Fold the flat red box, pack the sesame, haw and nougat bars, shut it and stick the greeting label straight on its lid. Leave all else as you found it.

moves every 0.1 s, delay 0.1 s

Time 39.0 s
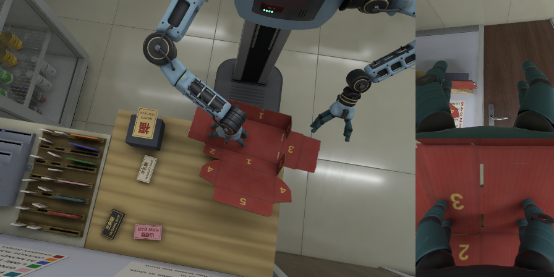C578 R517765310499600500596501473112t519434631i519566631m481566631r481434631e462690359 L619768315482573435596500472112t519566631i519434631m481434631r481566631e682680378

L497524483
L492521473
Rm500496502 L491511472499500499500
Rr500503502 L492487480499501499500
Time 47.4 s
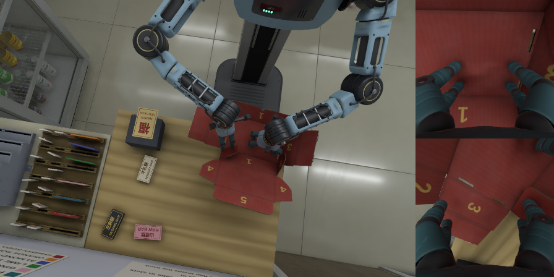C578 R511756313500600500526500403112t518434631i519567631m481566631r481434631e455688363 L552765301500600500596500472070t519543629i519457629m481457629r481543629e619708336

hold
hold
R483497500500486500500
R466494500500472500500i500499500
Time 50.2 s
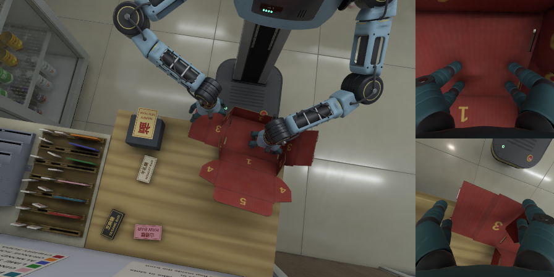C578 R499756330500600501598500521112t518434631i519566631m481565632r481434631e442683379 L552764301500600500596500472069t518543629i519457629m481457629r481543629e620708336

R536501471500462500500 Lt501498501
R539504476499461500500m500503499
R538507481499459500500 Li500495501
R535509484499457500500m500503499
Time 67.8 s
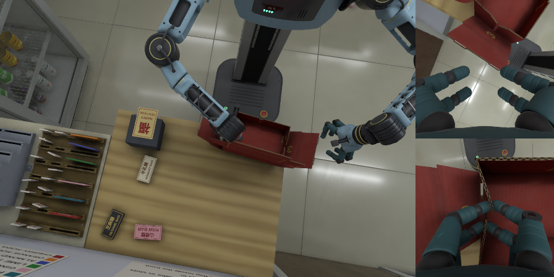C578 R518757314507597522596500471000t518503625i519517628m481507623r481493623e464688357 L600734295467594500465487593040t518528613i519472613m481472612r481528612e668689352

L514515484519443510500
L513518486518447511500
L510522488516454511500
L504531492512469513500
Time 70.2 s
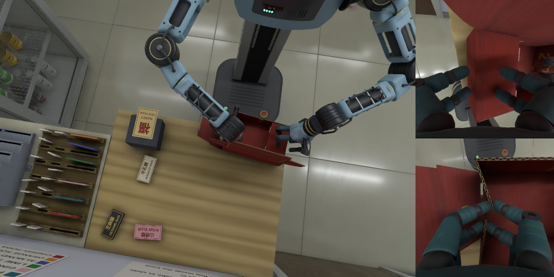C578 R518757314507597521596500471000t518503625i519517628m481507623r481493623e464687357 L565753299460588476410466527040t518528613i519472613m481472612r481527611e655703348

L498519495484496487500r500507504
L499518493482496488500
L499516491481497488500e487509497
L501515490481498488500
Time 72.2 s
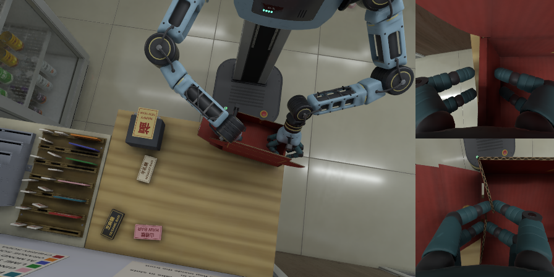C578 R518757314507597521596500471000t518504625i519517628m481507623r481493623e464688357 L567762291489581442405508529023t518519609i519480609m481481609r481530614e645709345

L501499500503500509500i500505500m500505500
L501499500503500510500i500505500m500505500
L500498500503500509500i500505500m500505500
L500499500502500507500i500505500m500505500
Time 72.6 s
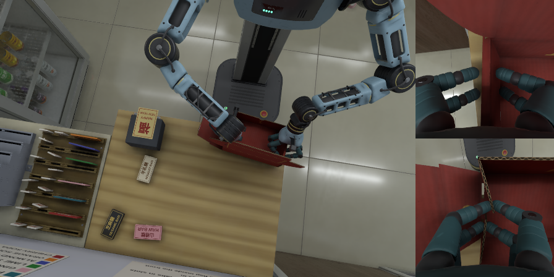C578 R518757314507597522596500471000t518504625i519517628m481507623r481493623e464688357 L567762291481581444404498529020t518521610i519486609m481486609r481530615e648709347

Li500505500m500505500
Li500505500m500501500
Li500505500
Li500500499m500501499
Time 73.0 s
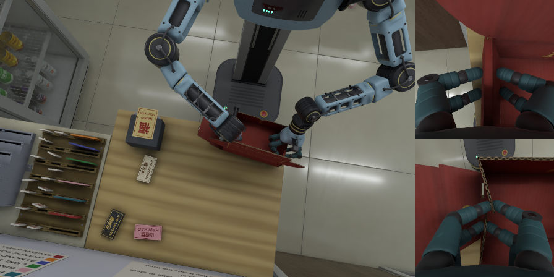C578 R518757314507597522596500471000t518504625i519517628m481507623r481493623e464688357 L567762291478581445405493529015t518522610i519491610m481489610r481530615e650708348

Lt500494497i500506495m500508495r500490497
L500500500501500502500t500489493i500512489m500514489r500481492
L500499500501500504500t500486490i500516485m500518485r500476487
L499498501502500505500i500513488m500515487r500484491
L497498502502500506500t500488494i500512493m500515491r500491491
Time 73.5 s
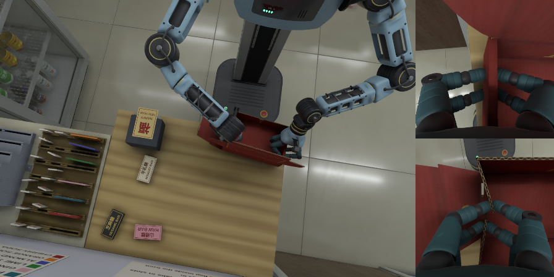C578 R518757314507597522596500471000t518504625i519517628m481506622r481493623e464687357 L568762290476581446405492529004t518517607i519497605m481495605r481516609e651708348

L497498502502499506500m500514492r500492493
L497498501501499506500i500511494
L497499501500499503500t500487492i500511492m500515490r500492492
L497499501500499499500e497498496
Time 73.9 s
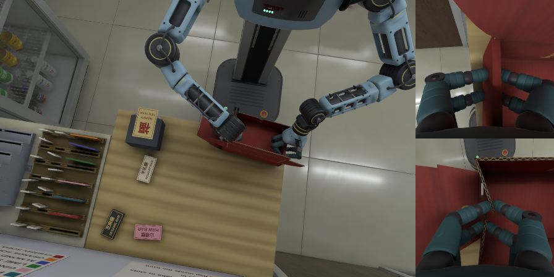C578 R518757314507597521596500471000t518504625i519517628m481506622r481493623e464687357 L568762291472580447406486530003t518517609i519498606m481495607r481515609e653708349

L497500501499499495500
L497500501499499494500
L497501501498499494500
L497501501498499494500
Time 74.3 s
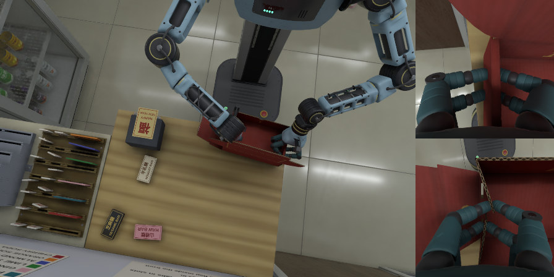C578 R518757314507597521596500471000t518504625i519517628m481506622r481493623e464687357 L568762290476581446405492530003t518517609i519498606m481496607r481516609e651707348

hold
hold
hold
R499504502t500501499i500487495m500492496r500509496 L497500501499499496500t500489492i500511492m500512491
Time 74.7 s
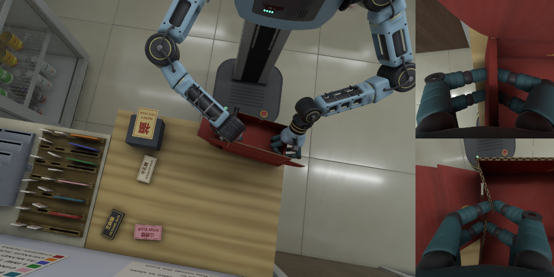C578 R518757314507597521596500471000t518504625i519517628m481506622r481493623e464687357 L568762290479580444405496530003t518516608i519497607m481497607r481516608e650708347

R499498503i500496499m500497499r500503499 L497501501498499492500t500491494i500509495m500509494r500494495
R497480507t500499500i500501502m500501500r500499500 L497501501497499488500t500492495i500507496m500508496r500496496
R496459512t500501500i500502503m500502500r500498500 L497501501497499487500i500506496m500506496r500497496
R493442516501502500500 L499502502497499487500t500493496i500506496m500505497r500497497
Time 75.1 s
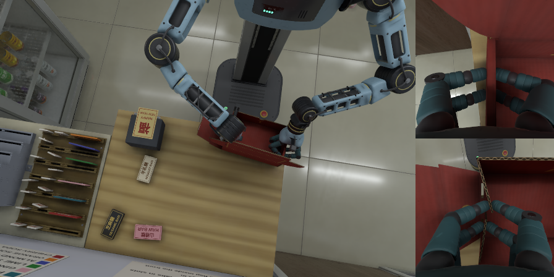C578 R518756314507597522596500471000t518501626i519517628m481507623r481492623e463687357 L568762290485580443405504530003t518516608i519497608m481497608r481517608e648709346

R491440517501506500500t500490503i500514501m500492488r500484503e480474509 L500503502497500488500t500495498r500497498
R486451517500519500500t500465504i500516499m500492484r500475503 L502506502497500490500m500504497
R482468515499534500500t500467494i500506484m500518493r500485491 L504509501498500493500t500496498i500507496r500498499
R477482515498548499500t500482486i500500483r500491490 L505512500499500495500
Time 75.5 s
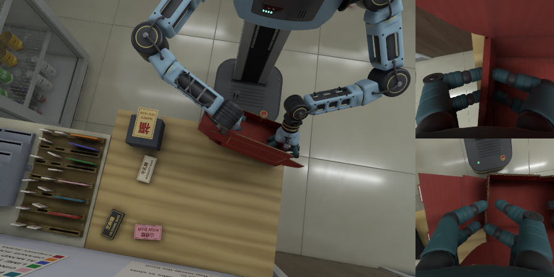C578 R514735320510597521591499459030t518483630i519530630m481502613r481476626e453678363 L567762290497579439406519529004t519515607i519495609m481497608r481518607e642710344

R474490514497556499500t500495486i500498487m500519501r500496491 L506515500500500496500m500503497
R473494514497559499500t501501490i500503494m500512499r500498494 L507518500500500496500t500496499i500507495m500504496r500499500
R473495513497560500500t501499495i500501496m500507499r500499496 L507520500500499496500
R474496512498560500500m500505499r500501496e474491545 L508520500
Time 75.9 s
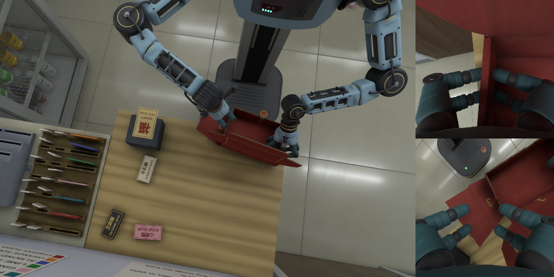C578 R505732325520598506548495412040t518472615i519529615m481524613r481471615e441677378 L567763290499578438407522529004t519515606i519495607m481498607r481519607e641710344

R475496511498560499500
R476498509500560497500t500500499
R477501506503559494500
R478507500506558489500
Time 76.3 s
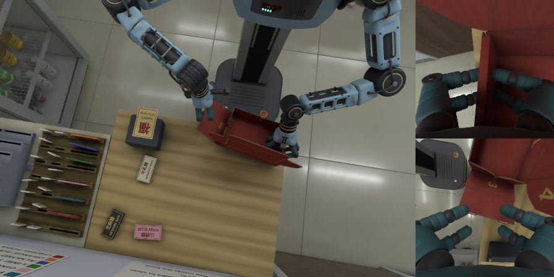C578 R497731329520597490487493401040t519472613i519528613m481528613r481472612e435675390 L568764290501579438407523528004t519515607i519495607m481498606r481519607e641710344

R479511495509557485500 L507516499
R480514493510557482500 Li500507497
R480514493511556482500
R480514493510556482500
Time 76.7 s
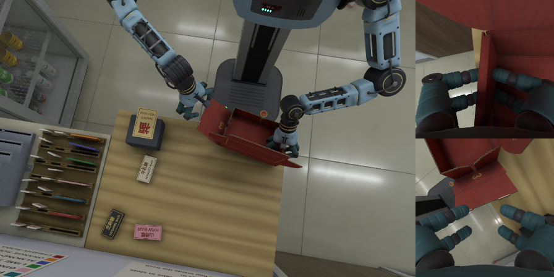C578 R489734329526595483427508432040t519472612i519528613m481528612r481472612e432675400 L568764290501579439407523528004t519515607i519495607m481498606r481519607e641710344

R480514493510556482500
R480515493510557481500
R481514493510554482500
R487510494507538487500
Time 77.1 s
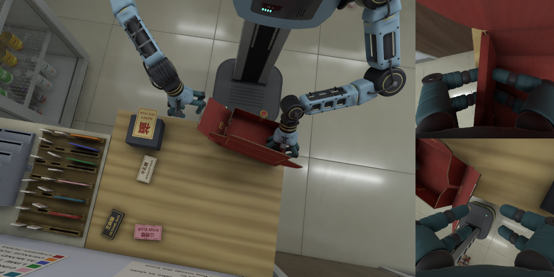C578 R481739326534590472407535502040t519472612i519528613m481528612r481472612e431675409 L568764290501579439407523528004t519515607i519495608m481498606r481519607e641710344

hold
hold
hold
hold
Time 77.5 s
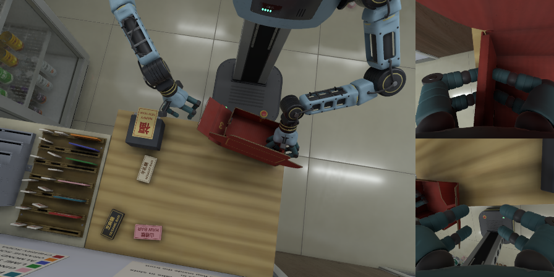C578 R478741325534588468414543527040t519472612i519528613m481528612r481472612e431674411 L568764290501579439407523528004t519515607i519495608m481498606r481519607e641710344

hold
hold
R503500497
hold
hold
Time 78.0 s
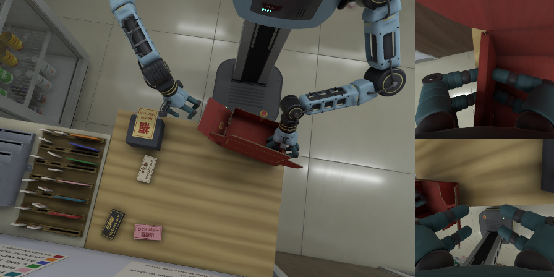C578 R478741325534588468413543526040t519472612i519528613m481528612r481472612e431674411 L568764290501579439407523528004t519515607i519495608m481498606r481519607e641710344

hold
R505513502499502496500 L505511500500500501500e502499500
R508527506497504493500 L504507500500500502500
R510538509496505490500 L504506500
R510538511495505489500 L503506500499500501500
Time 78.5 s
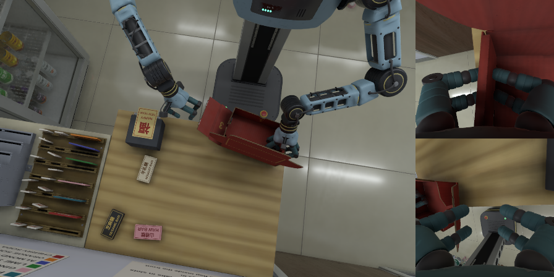C578 R480746326537586466416547528040t519472612i519528613m481528612r481472612e431675412 L568764290499580440406521529005t519515607i519495608m481497607r481520607e642710343

R510533509496504490500
R511525506497503492500
R515516500498502495500
R519507496
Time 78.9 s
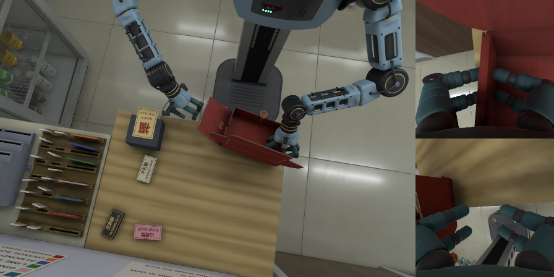C578 R483756328545580460423557529040t519472612i519528613m481528612r481472612e432677412 L568764290499579439406520528004t519516607i519495608m481497607r481520607e642710343

R524495492497502501500
R529483489495504502500e501501489
R533477488493505503500
R535477487493505503500
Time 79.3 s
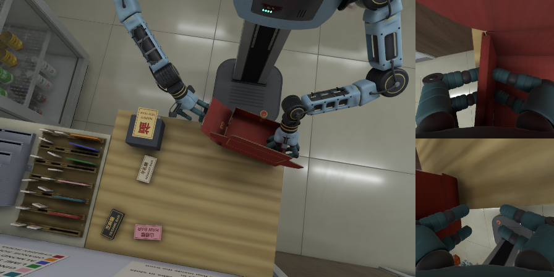C578 R490756326544578457424559529040t519472612i519528613m481528612r481472612e432679409 L568764290499579439406520528004t519515607i519495608m481497607r481520607e642709343

R536481487
R537484486498502502500
R537488486500501504500e510529476
R537492486502500506500e516544477
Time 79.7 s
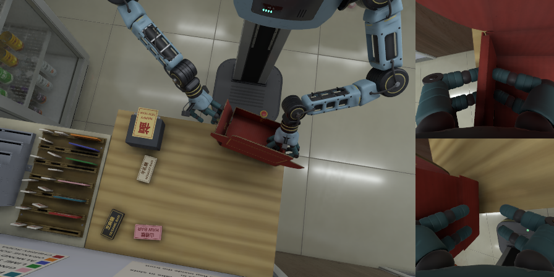C578 R502749322540577450424558529040t519472612i519528613m481528612r481472612e433681403 L568764290499579439406520528004t519515607i519495609m481497607r481520607e642709343

R536496487503501508500r500499500e523556477
R534500487504501510500e530555473
R532509488504501513500r500498501e535549469
R529518489505501515500r500493505e538541466
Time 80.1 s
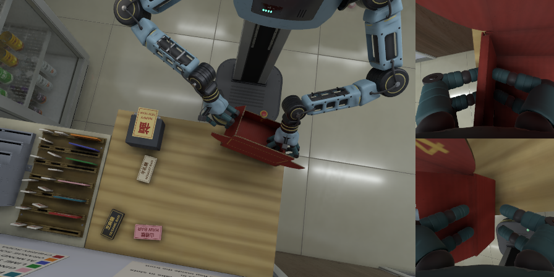C578 R513747317533582453419551531040t519472612i519528613m481528612r481478609e439697395 L568764290499579439406520528004t519515607i519495609m481497607r481520607e642709343

R522523490504502518500r500488507e535533470
R512522493501502519500r500488507e531527479
R503519495497503520500r500490504e527523487
R500518495495503520500r500493503e525522492
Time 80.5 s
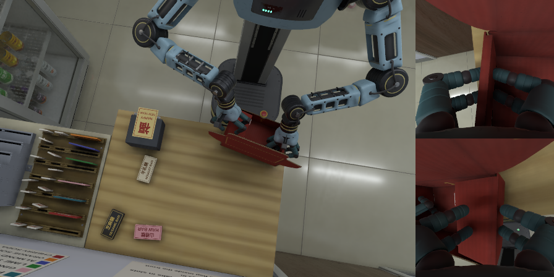C578 R520753314517588457412534534040t519472612i519528613m481528612r481472612e451709385 L568764290499579439406521528004t519516607i519495608m481497607r481519607e642709343

R499517494493503521500r500495501e525520493
R498516492492502521500r500496500e525519494
R495515492492502521500r500498500e523517497
R493513492493501520500r500498499e520516500
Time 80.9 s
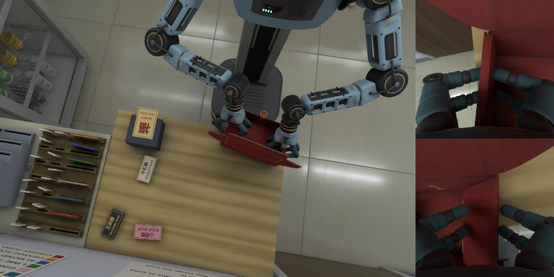C578 R519758312495587450408515535040t519472612i519528613m481528612r481469615e459716382 L568764290499579439406521528004t519516607i519495608m481497607r481519607e641710343

R494509495495500515500r500498499e514510501
Rr500499499
Rr500499499
R500501500500500501500r500499499
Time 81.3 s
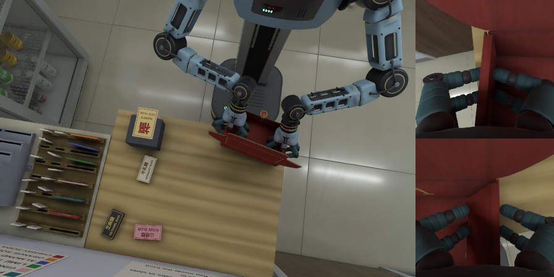C578 R517761310480581445407501536040t519472612i519528613m481528612r481470614e465720382 L568764290499579439406521528004t519516607i519495608m481497607r481519608e641709343

R500501500r500499499
Rr500499499
Rt500503497i500498497m500497497 Lt500495498i500508494m500507495r500497500
R498501500501500502500r500499500 Lt500491495i500513489m500512490r500491496
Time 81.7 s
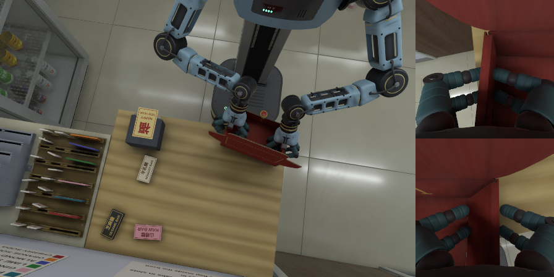C578 R516762310479581445407500536040t519472612i519528613m481528612r481471613e465720382 L568764290499579439406521528004t519516607i519495608m481497607r481519608e641709343

R497501501501501504500i500498497r500499500e504504502 L503506500500500501500t500489493i500515486m500514487r500488493
R496501502502501505500t500504499i500497498m500496499 Li500515486
R495501502502501506500t500505499i500496499m500496499e508508504 L503505500500500502500
R495501502502501506500t500505500i500496500m500496500e507507503
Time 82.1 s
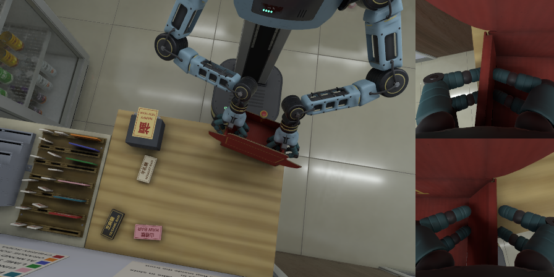C578 R515762310476581446407497537034t519475609i519525610m481525610r481471613e466721383 L568764290499579439406520528003t519515607i519496608m481497607r481518607e642709343

R495501502502501505500t500505500i500495500m500495500e507507504 L503504501500500502500
R497501501500501501500t500505500i500495500m500495500e504506507 L502504501500500502500
R499500500498501496500t500505500i500495500m500495500e500506511
R499499501497500493500t499500500i500495500m500495500 L502503501500500502500
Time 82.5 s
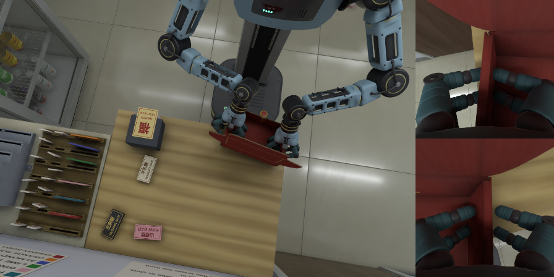C578 R514762310472581448408492537022t519482609i519520609m481519609r481471613e468724385 L568764290498580440406519528003t519515607i519496608m481497607r481517607e642709344

R499499501496500491500t500499500i500495500m500495500e495505516
R499499501496500491500t500499499i500495500m500495500 L502503501500500502500
R500499500496500491500i500495500m500495500e498505517 L502502501500500502500
R500499498497498492500i500495500m500495500e498504515 L502502502500499502500
